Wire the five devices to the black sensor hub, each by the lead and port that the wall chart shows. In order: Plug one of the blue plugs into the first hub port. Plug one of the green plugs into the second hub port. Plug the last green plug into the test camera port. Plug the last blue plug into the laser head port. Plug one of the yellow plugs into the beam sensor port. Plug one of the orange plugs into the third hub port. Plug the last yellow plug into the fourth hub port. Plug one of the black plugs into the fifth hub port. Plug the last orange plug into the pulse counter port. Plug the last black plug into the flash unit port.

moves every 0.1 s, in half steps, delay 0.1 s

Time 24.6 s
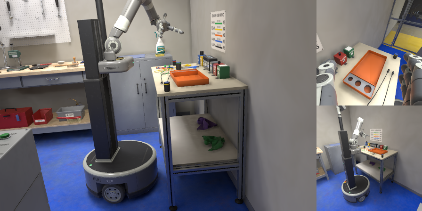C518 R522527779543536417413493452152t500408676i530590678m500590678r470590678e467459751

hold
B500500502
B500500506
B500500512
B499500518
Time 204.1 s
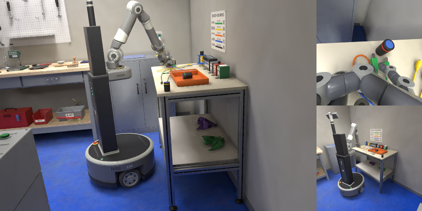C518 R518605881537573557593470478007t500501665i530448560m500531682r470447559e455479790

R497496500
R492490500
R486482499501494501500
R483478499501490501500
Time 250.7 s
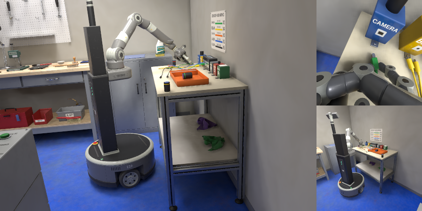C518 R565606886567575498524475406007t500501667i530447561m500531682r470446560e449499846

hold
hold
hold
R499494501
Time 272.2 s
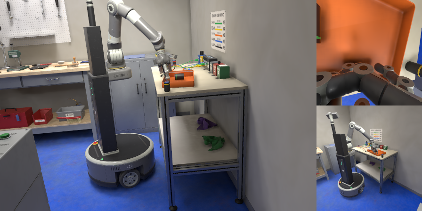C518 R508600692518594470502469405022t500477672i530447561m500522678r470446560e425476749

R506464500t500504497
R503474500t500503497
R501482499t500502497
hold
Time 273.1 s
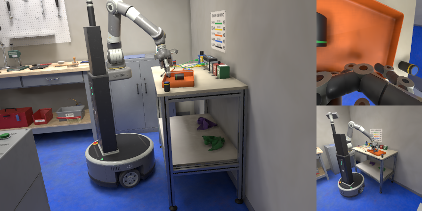C518 R509592692518594470502469405016t500483667i530447561m500522678r470446560e424474753

R505440561499508499500
R516440591499516499500
R530462612497526497500
R538488620496532496500
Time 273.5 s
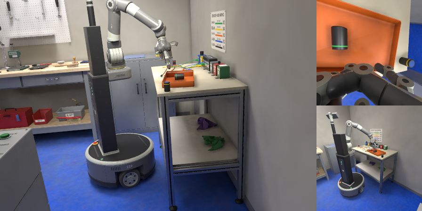C518 R511579708517593467493468406016t500483667i530447561m500522678r470446560e422469768

R543502621495536494500
R545506619495538494500
R545508619493538493500
R546508621492538491500e556514484
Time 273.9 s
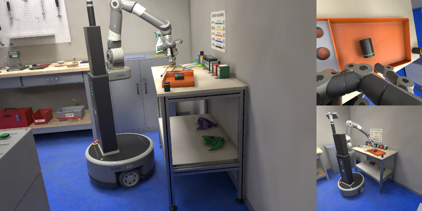C518 R521580735512591459466465413016t500483667i530447561m500522678r470446560e426469774

R545508622493538490500e569520483
R545508622492538488500e582528492
R546510624489538488500
R546510624489538488500
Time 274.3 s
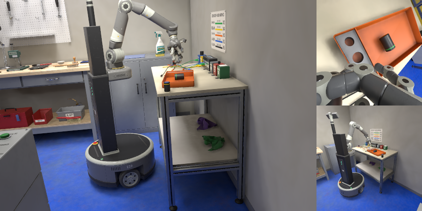C518 R530581762506587451439464429016t500483667i530447561m500522678r470446560e440473771

R546510624489536485500
R545508622489536485500
R545508622486536485500
R548510622486534485500e589568576
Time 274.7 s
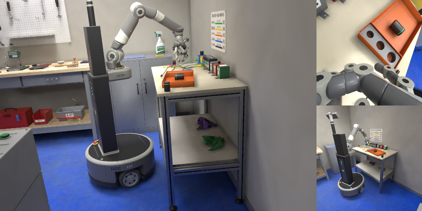C518 R540583789499582443418467453016t500483667i530447561m500522678r470446560e462483779

R546514621488532484500e580574584
R546518615488530484500
R543530594489522488500
R537540564492514491500
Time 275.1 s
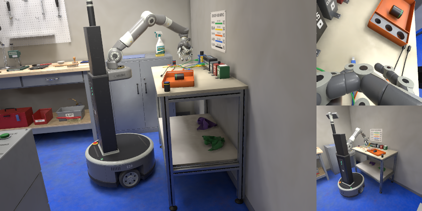C518 R550586816493577436406474478016t500483667i530447561m500522678r470446560e480499799

R526538525496506496500
R514532501
R506518495
hold
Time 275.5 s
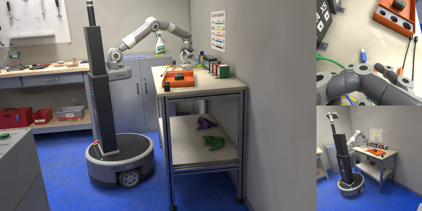C518 R555594821492575434405475484016t500483667i530447561m500522678r470446560e486511809

hold
hold
R501500499
R501500499
R501500499
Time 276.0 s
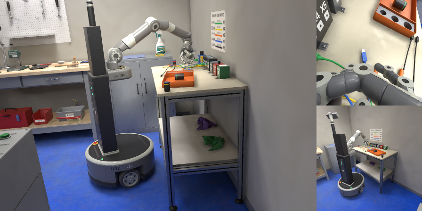C518 R555594821492575434405476483016t500483667i530447561m500522678r470446560e487511809

R501500499
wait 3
R500502500
R499504499499500501500
R497508497e497500511
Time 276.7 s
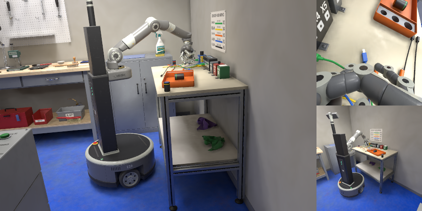C518 R555595821492575434405475483016t500483667i530447561m500522678r470446560e487511809

R497510497498498504500e491496519
R496510496498498504500e491496525
R497510494497498503500e489496526
R497510494e486496529
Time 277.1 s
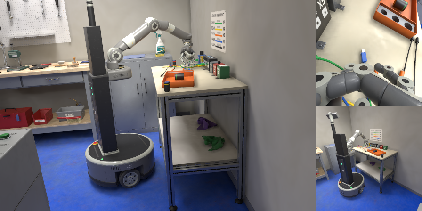C518 R555597820491574433405472483016t500483667i530447561m500522678r470446560e485511813

R499508493500498503500e483494532
R500502492e482494530
R503498492501500499500e482492530
R505496493e480492529
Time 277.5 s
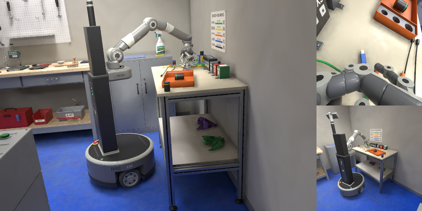C518 R554598818491573433406471482016t500483667i530447561m500522678r470446560e482510819

R506492495502500496500e482494528
R507492496502500496500e482494522
R507490496502500496500e485494519
R506492497502500496500e487494515
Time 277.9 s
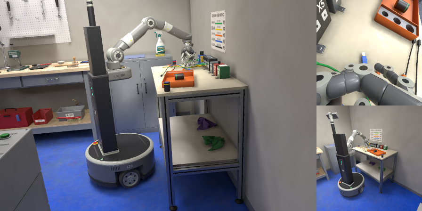C518 R556597817492574433405474482016t500483667i530447561m500522678r470446560e478509825

R503494497e490496512
R503494497e493498507
hold
hold
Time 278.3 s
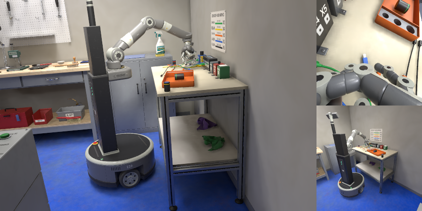C518 R557595817493575434405475481016t500483667i530447561m500522678r470446560e476508828

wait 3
R499500501
R499500501501500499500
hold
hold
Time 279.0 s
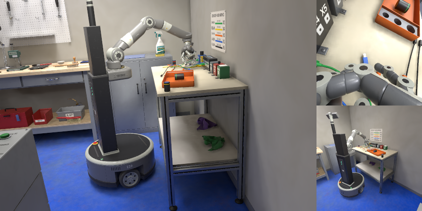C518 R557595817494575434405476481016t500483667i530447561m500522678r470446560e476507828

R502508493
R505516487
R505522485499498501500
R505526485
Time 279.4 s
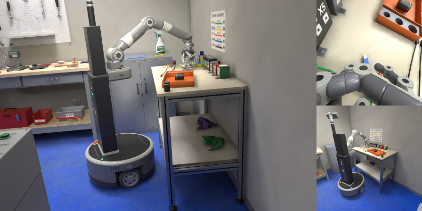C518 R557598815494575434405476481016t500483667i530447561m500522678r470446560e476508828

R505526487
R503524492
R502520496
R500516497
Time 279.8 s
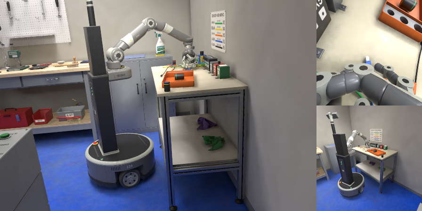C518 R558603813494575434405475481016t500483667i530447561m500522678r470446560e478510827

R500512497
R499508499
R500504500
R500502500
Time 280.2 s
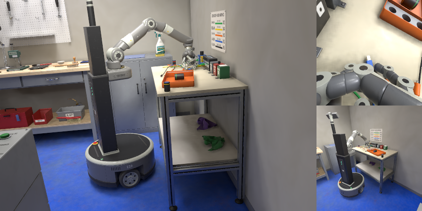C518 R558606812494575434405475481016t500483667i530447561m500522678r470446560e479511827

hold
Rt500501497
Rt500506497m500494500
Rt500515498
hold
Rt500517498m500493499
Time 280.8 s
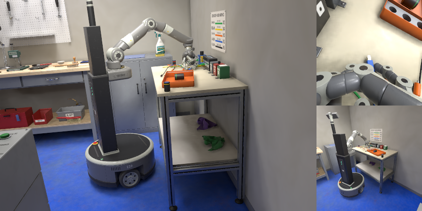C518 R558606812494575434405475480009t500488665i530447561m500520679r470446560e479511827

Rt500519494m500487497
Rt500523488m500483495
hold
Rt500516490
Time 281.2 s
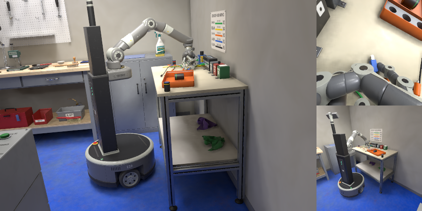C518 R558606812494575434405475480007t500498667i530447561m500528682r470446560e479511828

Rt500509493
hold
hold
R500494500
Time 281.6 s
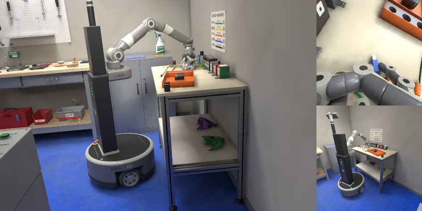C518 R558606812494575434405475481007t500500666i530447561m500531682r470446560e479511828

R501484499
R502470493
R505458485501498499500
R511448468507496496500
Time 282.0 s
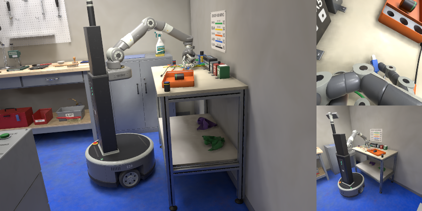C518 R559601811494575434405475480007t500500666i530447561m500530682r470446560e478509827

R518444448516492494500
R523448427527484488500
R525456417539476483500
R522464415543474482500
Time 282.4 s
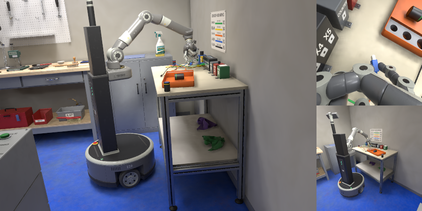C518 R563590799505584446406486468007t500500666i530447561m500530682r470446560e472497816

R517474419545472481500
R517482424545472478500e442448417
R516484426542474478500e452464433
R513488431536476480500e467476435
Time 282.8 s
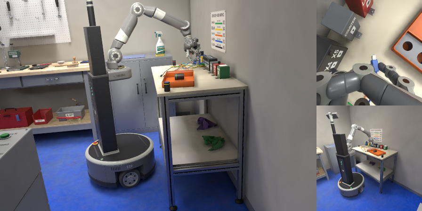C518 R568585782526594479415513449007t500500666i530447561m500530682r470446560e460482795

R513492431535478482500e479486433
R513496434533480480500e487494430
R512498437533480480500e494502429
R512500440532480479500e501510428
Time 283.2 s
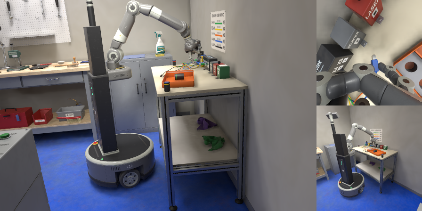C518 R571584768540591508427537443007t500500666i530447561m500530682r470446560e455479781

R511502441531480480500e509516427
R509506442532478479500e517526424
R511508444535478476500e520536413
R512510442535478476500
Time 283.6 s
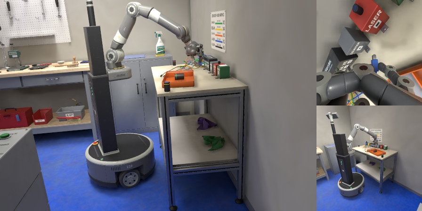C518 R573584756550580534443560444007t500500666i530447561m500530682r470446560e457482766

R512516442536478475500
R512524442541476470500
R516530444539478469500e540600393
R526534451532482473500e544606415
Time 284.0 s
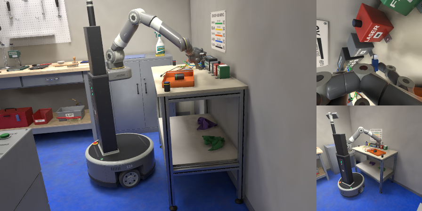C518 R576588744555556562466583455007t500500666i530447561m500530682r470446560e462495744

R535534470523488481500
R533528483513494491500
R527518491
R521510499
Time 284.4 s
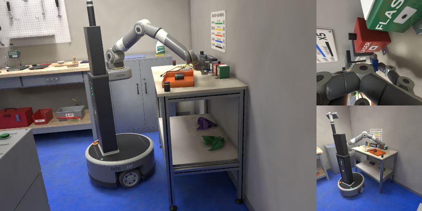C518 R583594738555541573479591465007t500500666i530447561m500530682r470446560e471514730

R513506502
hold
hold
hold
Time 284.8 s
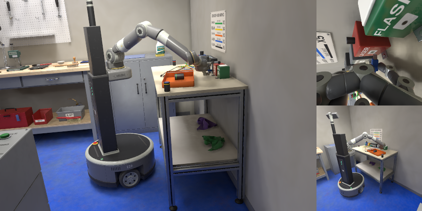C518 R585595738555540573479591465007t500500666i530447561m500530682r470446560e473518730

R501500499
hold
hold
hold
hold
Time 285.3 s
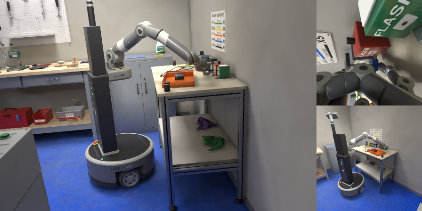C518 R586595738555540573479591465007t500500666i530447561m500530682r470446560e473518730

hold
R497490500
R492478500
R479466495
R466460493497502503500
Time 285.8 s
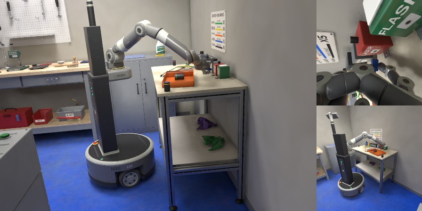C518 R584591738555540573479591465007t500500666i530447561m500530682r470446560e472516731

R451456494485506511500e455424525
R439452496472510517500e446402550
R442456496461514525500
R452468495452518533500
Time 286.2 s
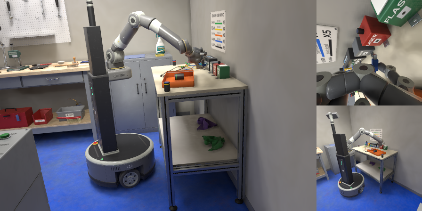C518 R573582736556555562468583455007t500500666i530447561m500530682r470446560e462500737

R463474496446520536500
R473482495448520535500
R483490494451520532500
R492500491451520532500
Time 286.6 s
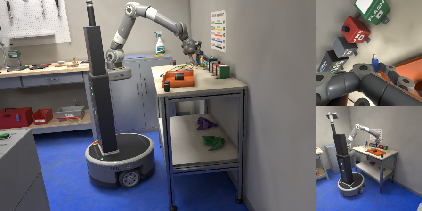C518 R565578734545585527442551436007t500500666i530447561m500530682r470446560e455483759

R499504493449520531500
R506510495451520529500
R517522495449522531500
R530536494446522530500
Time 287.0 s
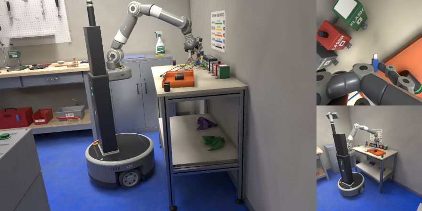C518 R564580731526596489425513435007t500500666i530447561m500530682r470446560e459482775

R541546497445520529500e596574575
R548558499454518524500e598590559
R554568496467512517500
R544568497480506511500
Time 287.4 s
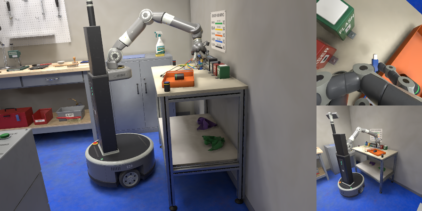C518 R572591730504589455417477449007t500500666i530447561m500530682r470446560e478496790

R528560498
R514544498
R506532497
R503520500
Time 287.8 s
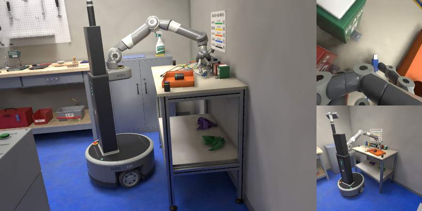C518 R578603729500586449417472452007t500500666i530447561m500530682r470446560e489510793

R500512500
hold
hold
hold
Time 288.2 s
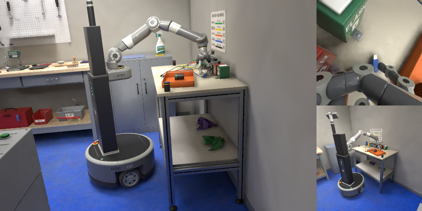C518 R578605729500586449417472452007t500500665i530447561m500530682r470446560e490511793

Rt500492505m500497497
Rt500479508m500508498
Rt500485503m500508498
Rt500488500m500508497
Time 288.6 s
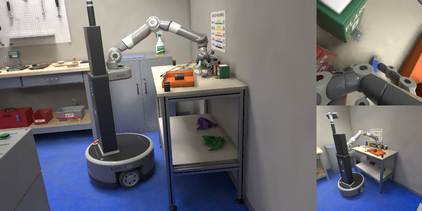C518 R578605729500586449417472452020t500490670i530447561m500533680r470446560e490511793

Rt500488499i500500499m500500497
Rt500488499i500500499m500497499
Rt500488499i500501500m500496500
Rt500488498i500501500
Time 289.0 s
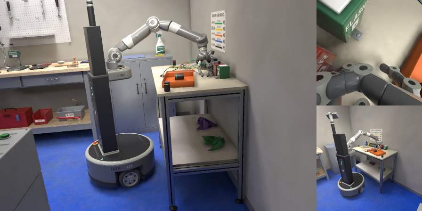C518 R578605729500586449417472452034t500477668i530447561m500535678r470446560e490511793

Rt500488498i500501500
Rt500489497i500500499
Rt500495497
Rt500504496
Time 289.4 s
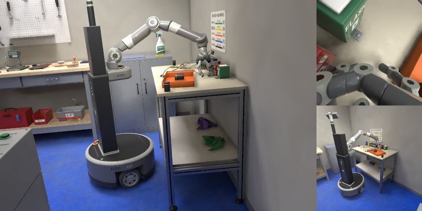C518 R578605729501586449417472451043t500467665i530447562m500533678r470446560e490511793

Rt500516495
R494494505t500522495
R483486511
R474476516
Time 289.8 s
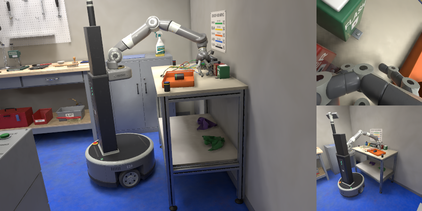C518 R577604730500586449417472451028t500482660i530447561m500533678r470446560e489510793

R471470519501500501500
R477466516
R483466511501500501500
R490474507
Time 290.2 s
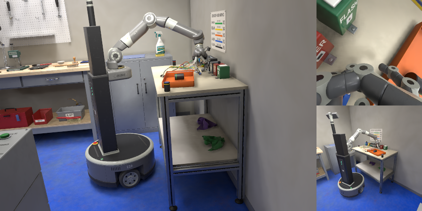C518 R571597733500587450417472451021t500488659i530447561m500533678r470446560e484503796

R496484501
R500492500501502501500
hold
hold
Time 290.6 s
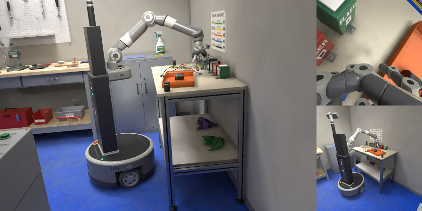C518 R570594734500587451417472451020t500489659i530447561m500533678r470446560e482501796

Rt500503500m500490500
Rt500498504
Rt500495506
hold
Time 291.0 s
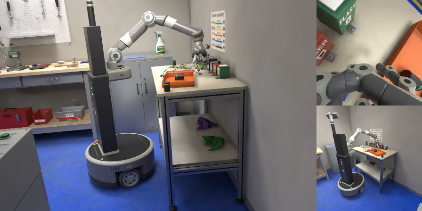C518 R570594734500587451417472451012t500489660i530447561m500525678r470446560e482501796

Rt500497501
hold
hold
Rt500500499
hold
Rt500500501
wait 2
R500482508t500499501
